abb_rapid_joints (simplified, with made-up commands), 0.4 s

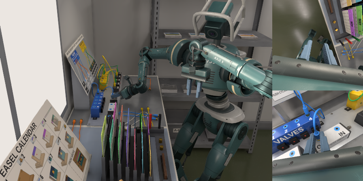R joints 22 77 -62 126 -5 -93 -62, 378 -473 62, 53 -73 -44, -81 -59 -1, 14. L joints 114 47 -81 121 118 -104 -82, 330 166 321, 0 0 -100, 35 -94 0, 32. Torso joints 380. Base. Camera 1121 914 807, -50 -76 -41, -84 54 2
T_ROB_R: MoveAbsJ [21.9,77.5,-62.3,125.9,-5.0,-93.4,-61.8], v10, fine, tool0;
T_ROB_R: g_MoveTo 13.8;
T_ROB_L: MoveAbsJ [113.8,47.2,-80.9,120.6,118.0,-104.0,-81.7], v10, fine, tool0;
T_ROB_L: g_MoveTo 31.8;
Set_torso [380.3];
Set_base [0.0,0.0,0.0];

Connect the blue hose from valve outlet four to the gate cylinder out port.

T_ROB_R: MoveAbsJ [22.2,76.2,-64.3,123.9,-4.7,-91.9,-61.1], v40, fine, tool0;
T_ROB_R: g_MoveTo 6.8;
T_ROB_L: MoveAbsJ [113.8,46.6,-81.1,120.0,118.0,-104.1,-81.7], v10, fine, tool0;
